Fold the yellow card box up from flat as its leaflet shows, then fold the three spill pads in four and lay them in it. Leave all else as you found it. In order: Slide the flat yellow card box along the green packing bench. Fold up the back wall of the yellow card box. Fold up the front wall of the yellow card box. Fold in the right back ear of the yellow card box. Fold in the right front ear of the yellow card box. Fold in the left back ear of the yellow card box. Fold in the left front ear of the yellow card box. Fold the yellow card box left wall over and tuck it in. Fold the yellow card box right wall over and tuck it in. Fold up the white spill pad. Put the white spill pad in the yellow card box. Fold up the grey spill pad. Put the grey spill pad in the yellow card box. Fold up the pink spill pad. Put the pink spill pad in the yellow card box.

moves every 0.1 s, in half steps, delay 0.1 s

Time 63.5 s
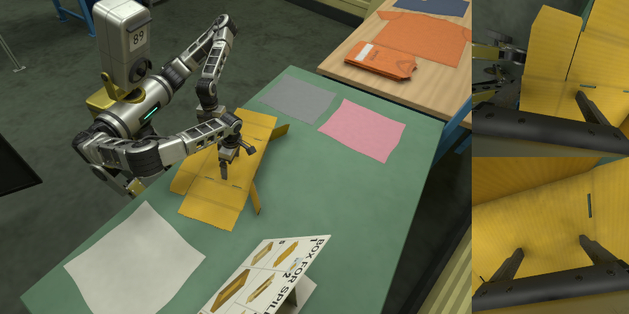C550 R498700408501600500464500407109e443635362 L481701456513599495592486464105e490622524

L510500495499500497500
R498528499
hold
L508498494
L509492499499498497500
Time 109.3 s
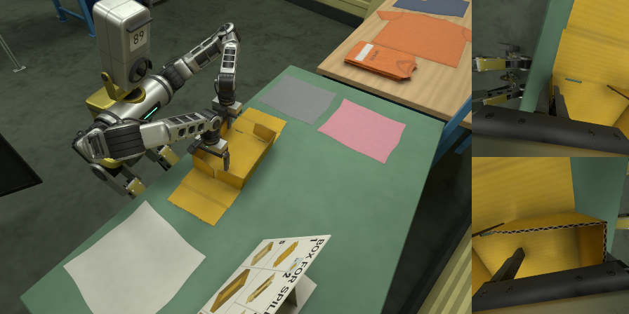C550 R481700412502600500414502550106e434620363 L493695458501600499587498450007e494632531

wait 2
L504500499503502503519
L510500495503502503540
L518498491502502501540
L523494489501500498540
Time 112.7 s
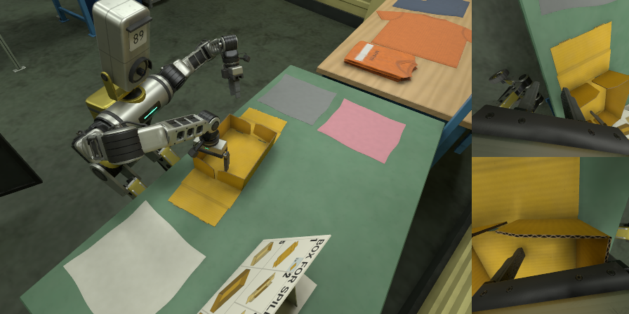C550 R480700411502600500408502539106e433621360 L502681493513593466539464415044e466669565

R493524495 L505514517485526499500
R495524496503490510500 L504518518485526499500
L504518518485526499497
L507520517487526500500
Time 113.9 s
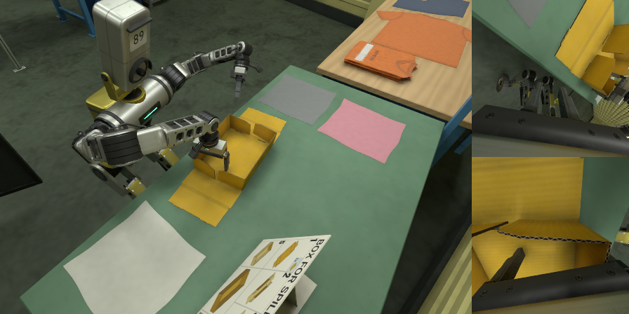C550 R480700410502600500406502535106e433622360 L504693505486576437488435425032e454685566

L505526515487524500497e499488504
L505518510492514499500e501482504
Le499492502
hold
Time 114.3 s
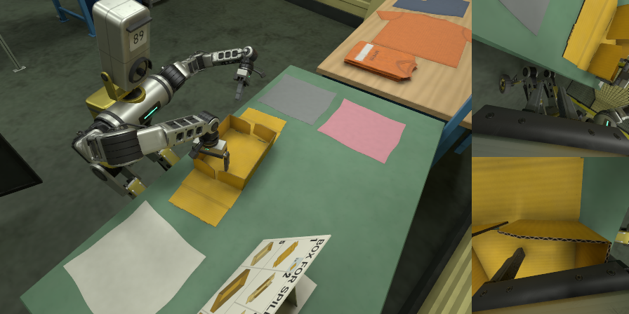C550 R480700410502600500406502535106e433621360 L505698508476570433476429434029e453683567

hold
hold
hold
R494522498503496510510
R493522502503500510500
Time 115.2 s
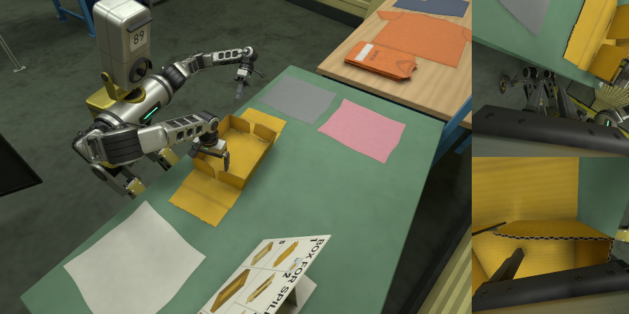C550 R479700411502600500408502539110e433621360 L505698508476570433476429434029e453683567

R471520522503514510500
R469520523504512508500
R465520526504508508500
R464520523506506508500
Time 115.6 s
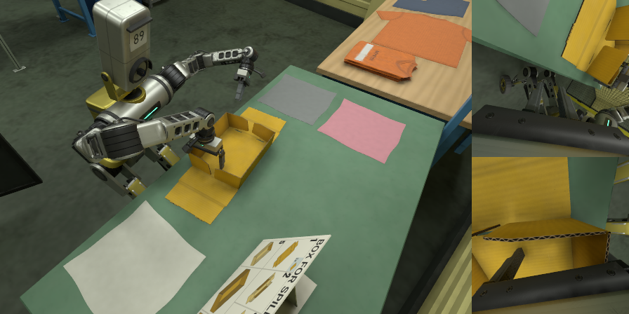C550 R476700414502600499412502547110e432619362 L505698508476570433476429434029e454683567

R465520522
R463518521
R464518519
R464520517
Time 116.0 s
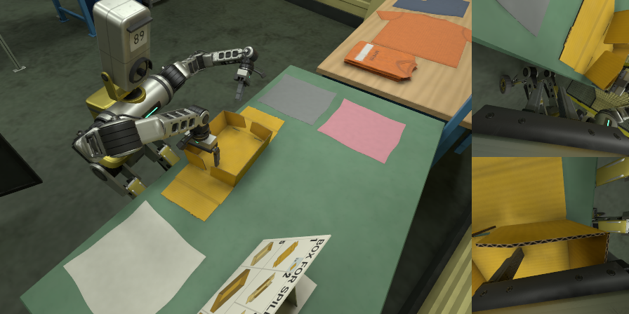C550 R470700418502600500413502549110e432617363 L505698508476570433476429434029e454683567

R469520515
R472520513
R473520512503500510500
R478520509
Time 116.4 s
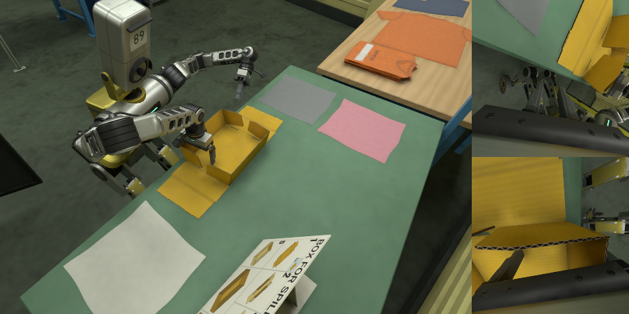C550 R467700420503600500413502549109e431616364 L505698508476570433476429434029e454683567

R483520505
R489520502
hold
hold
R489504500
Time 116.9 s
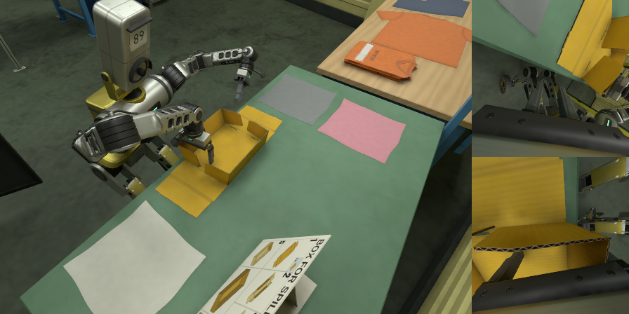C550 R466700421503600499413503549110e431615365 L505698508476570433476429434029e454683567

R489492502505502510474
R485488514504510512500
R481490523505518510460
R477496524504516508470
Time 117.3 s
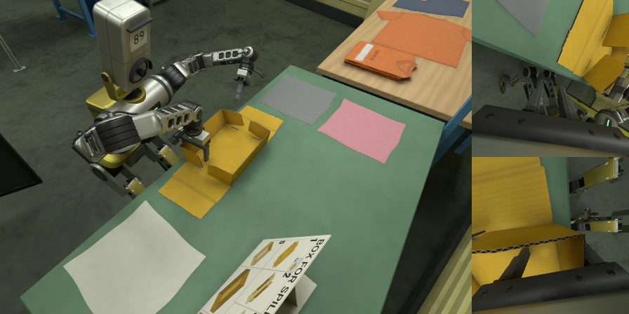C550 R463699422498600501415498553069e431615365 L505698508476570433476429434029e454683567

R478500520501506503464
R484502516
R488504509
hold
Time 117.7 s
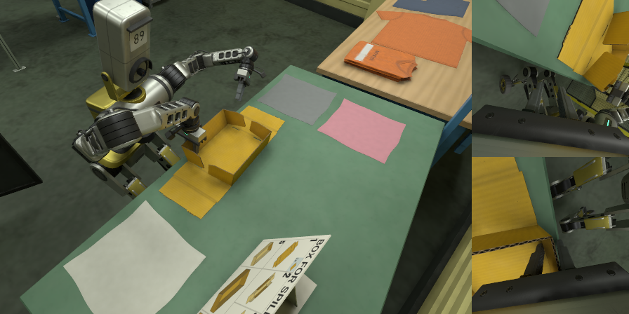C550 R460698426496600502418496557026e431614367 L505698508476570433476429434029e454683567

R497502501
hold
R500502500501500503490
R500502500501500503490
R500502500500500500490
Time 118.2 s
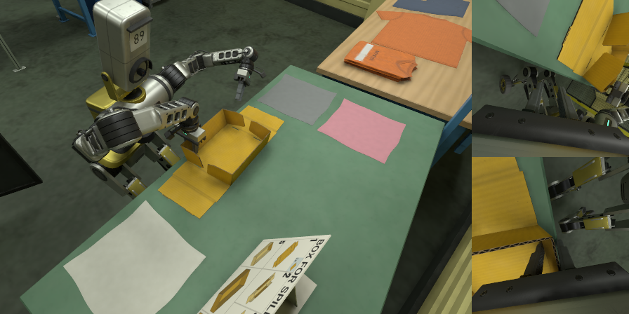C550 R459698426496600502418495557022e431614367 L505698508476570433476429434029e454683567

hold
hold
hold
hold
hold
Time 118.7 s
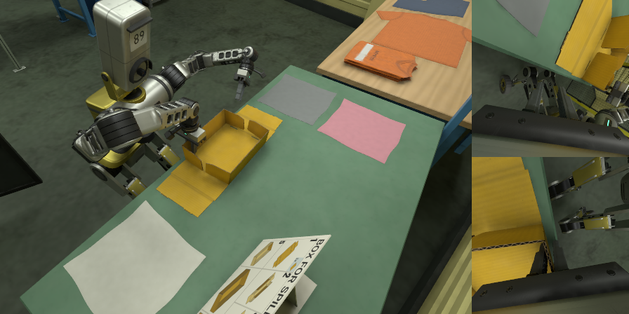C550 R459699426496600502418496557012e431614367 L505698508476570433476429434029e454683567

hold
hold
R497498501
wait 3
R506502500499502497496
R511504498496502492500
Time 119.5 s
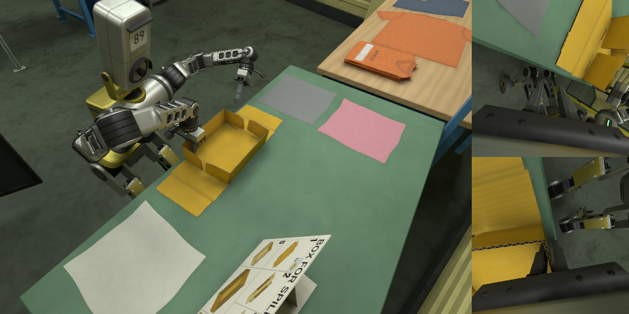C550 R459698426496600502418496557012e431614367 L505698508476570433476429434029e454683567

R509504499498502495497
R503502499499500497500
hold
hold
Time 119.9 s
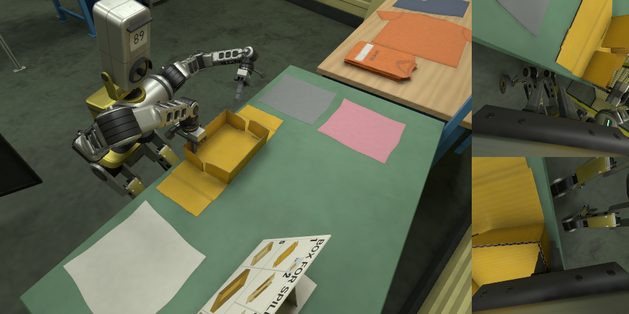C550 R460699426499600500419499558002e431613368 L505698508476570433476429434029e454683567

hold
R500502500500496500500
R500502500500494500500
R500502500499492497500
R500502500499490497500
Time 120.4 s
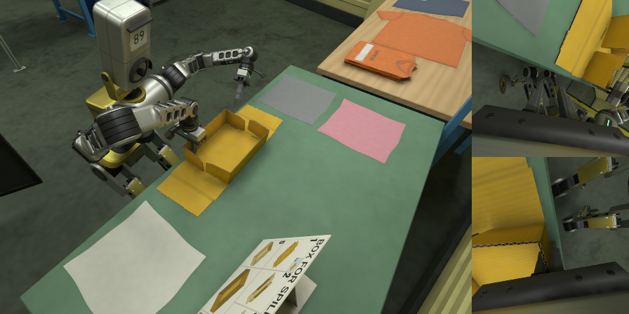C550 R460699426500600500417500556002e431613368 L505698508476570433476429434029e454683567

R500502500499488497500
R500502500501488498500
R500502500500488500500
R500502500500492500500
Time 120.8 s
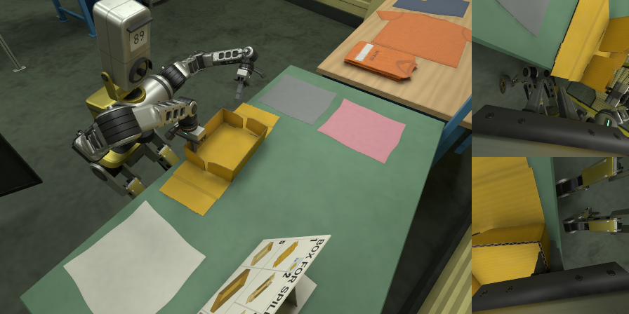C550 R460699426502600499414502550002e431613368 L505698508476570433476429434029e454683567

R500504500501494498500
hold
R500506500500498500500
hold
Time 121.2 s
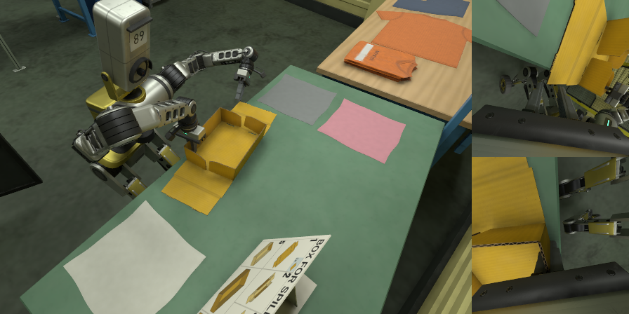C550 R460699426503600498412503547002e431613368 L505698508476570433476429434029e454683567

hold
L518506521
L532514541502502501500
L529530538e509496499
L518544521e505520493
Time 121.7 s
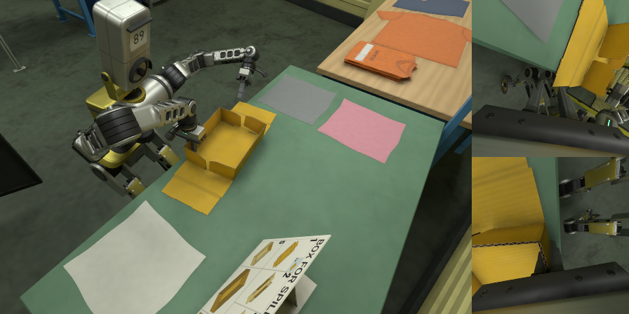C550 R460699426503600498412503547002e431613368 L508699513475570433476429434029e455681567

L508550503e499532491
L500544489e495536490
L490526475e491522495
L483506469e488498504
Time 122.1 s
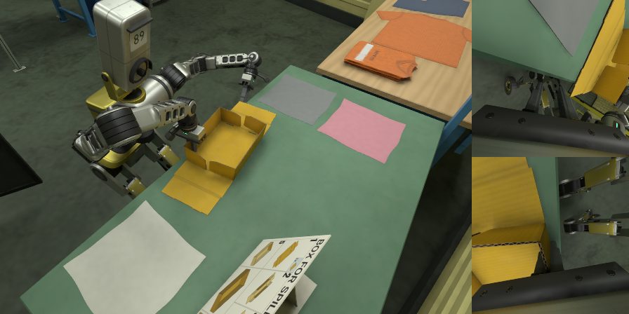C550 R460699426503600498412503547002e431613368 L510709514475571434475429434029e455687565

L488492474e494488506
L498482487e500482506
L502470494e506474506
L502462494
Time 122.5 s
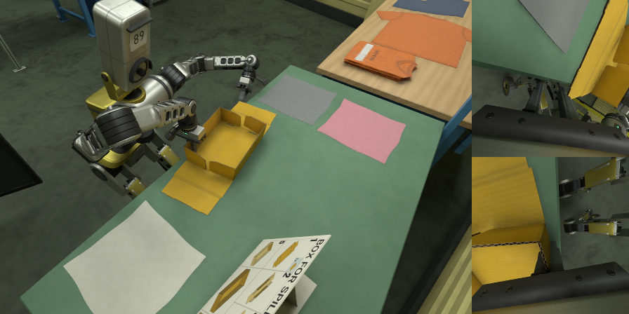C550 R460699426503600498412503547002e431613368 L508708509475571434475429434029e454685566

L501458492500502500500
L500454489
L498452487500504500500
L498454482500506500500
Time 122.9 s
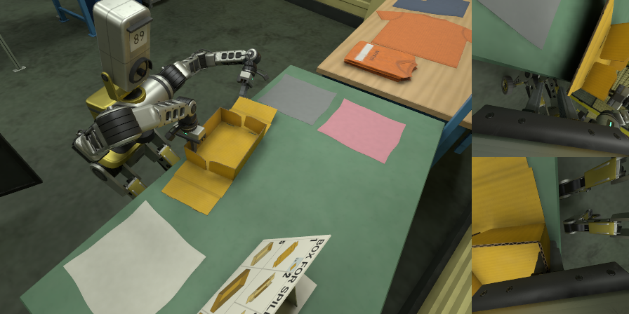C550 R460699426503600498412503547002e431613368 L508699508475571434475430434029e457681567

L497456478500506500500
L496458475500504500500
L495462477500504500500
L495468479500504500500
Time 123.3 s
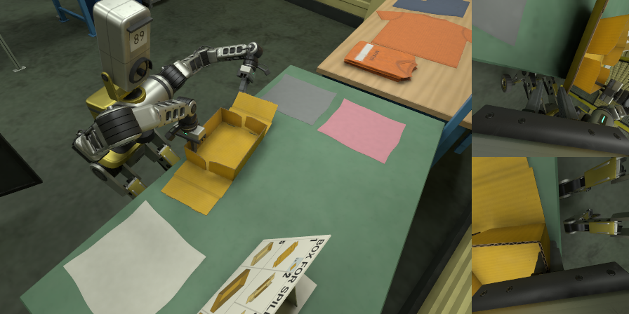C550 R461699426503600498412503548002e431613368 L507690504472571436472430435029e461676566

L496482486
hold
L501500498
hold
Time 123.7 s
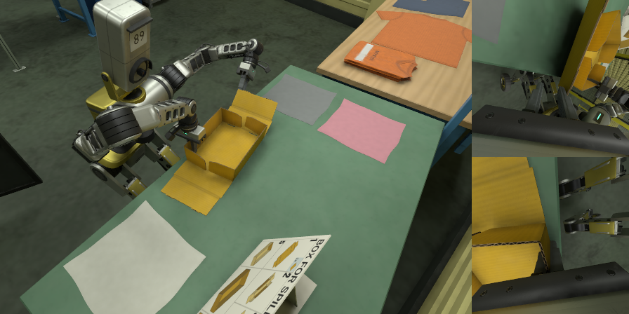C550 R461699426503600498412504548002e431613369 L506686501471571436471430435029e463674566

L501498496
L500486487499502502500
L500474475499504502500
L498472459498504499500
L493478447500504500500
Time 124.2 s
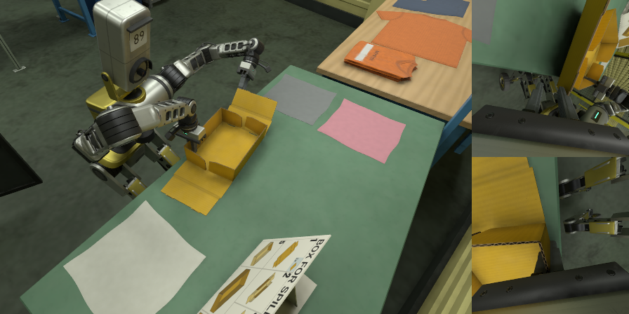C550 R461699426503600498412504548002e431613369 L506683498469571437470430436029e465671565

L491484442503504499500
L491488442503504499500
L490492444503504499500
L492496444503504497500
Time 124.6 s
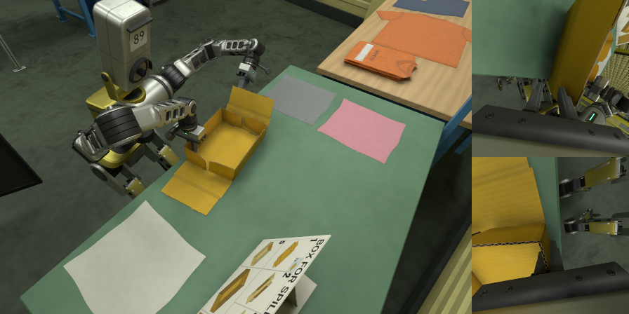C550 R461699426503600498412504548002e431613369 L505679487468572438467431436029e470664563

L491498446506502496500
L491498448508500496500
L489500452506500496500
L489504458505500498500
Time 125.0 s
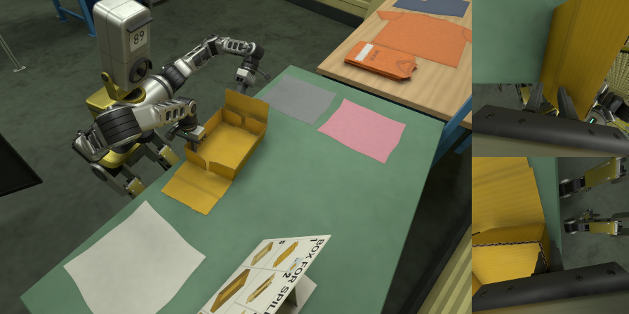C550 R461699426503600498412504548002e431613369 L503678475468575442464434434029e475657560

L491506465505500498500
L493506472506500496500
L496504482
hold
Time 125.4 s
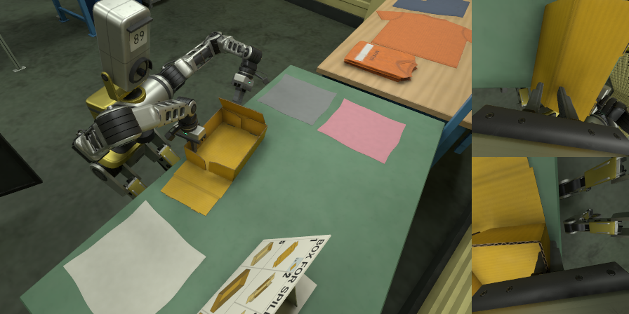C550 R461699426503600498412504548002e431613368 L501679468470578446462438431029e479652557

L499500496500498500500
L499500497
hold
L499500497500500500503
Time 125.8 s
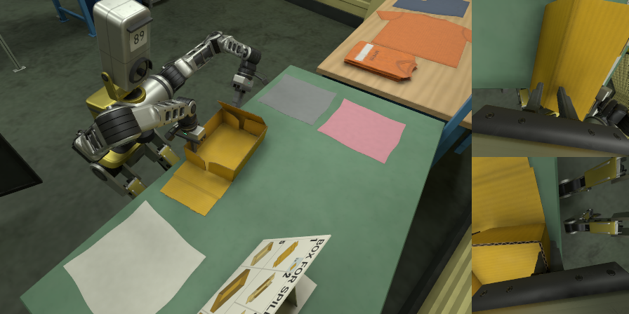C550 R460699426503600498413504548002e430613368 L500679467471579446462439430029e479652556

L498500495500504500500
L494498492503508499503
L493498489503506497500
L492500487503502497503
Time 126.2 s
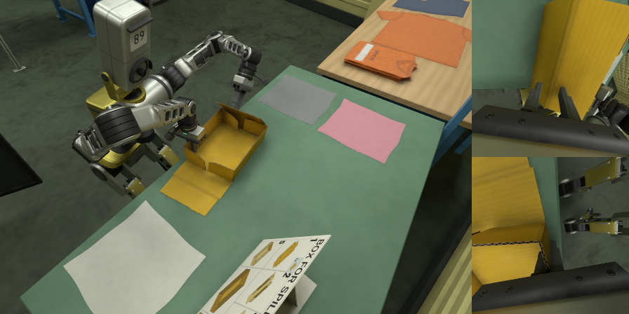C550 R460699426503600498413504548002e430613368 L500679467470580448460440431033e480651555

L491502488505500498500e505484491
L493506489508502496500e505480491
L494508492508502496500
L498510495508500496500
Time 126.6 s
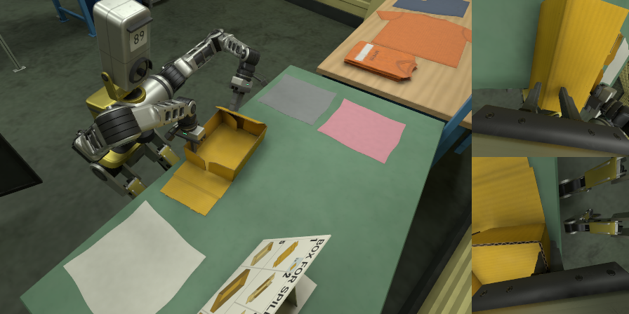C550 R460699426503600498412504548002e430613368 L499679465472583452458444429036e481648554

L499512497506500496500
L498512499505500498500
L498510499
hold
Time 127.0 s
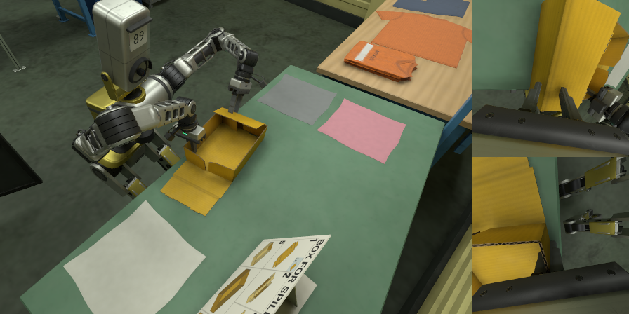C550 R460699426503600498412504548002e430613368 L499680464474585455457448426036e482646553

hold
hold
R501506504503496503500 L501506504
R501506504504496506500 L499506508
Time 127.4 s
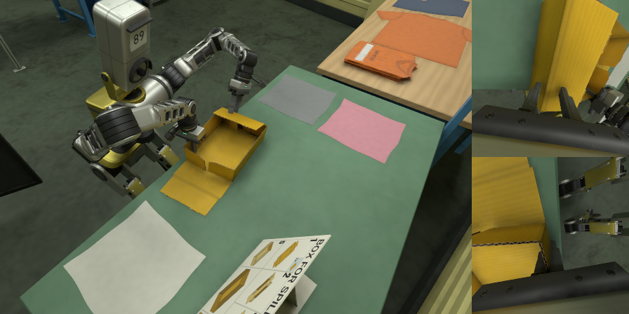C550 R460699426503600498412504548002e430613368 L499680464474585455457448426036e482646553

R501506504504496506500 L500506511
R499506502504498506500 L500506511
R499506502
L501508504
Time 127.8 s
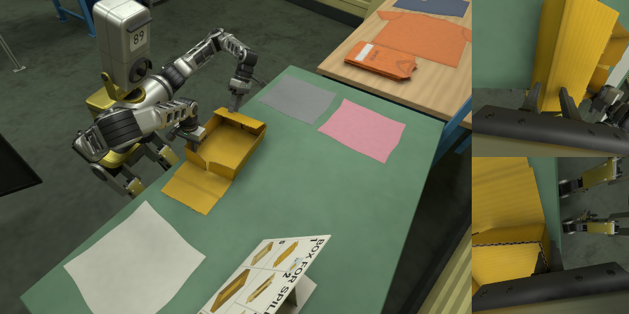C550 R460699426500600500412500548002e431614367 L499680465474585455457448426037e481647554

hold
hold
hold
L499512502505498498497
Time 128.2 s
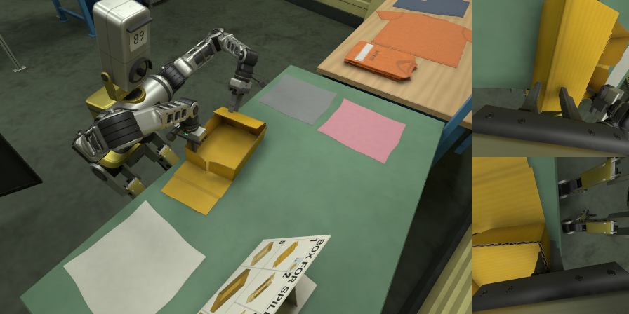C550 R460699426499600500412499548002e431614367 L499680465474585455457448426037e481648554

L498516499505496498495
L501520498507498498500
L500520500507500498496
L502520501510500495500
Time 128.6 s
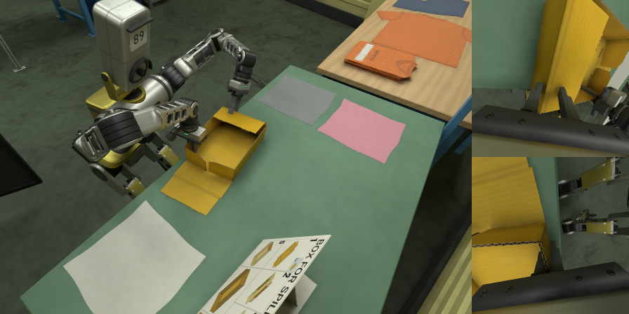C550 R460699426499600500412499548002e431614367 L498682465475586456458450425032e482647553

L501522503511500493500
L503516503508500496500
hold
L501510503504500499500
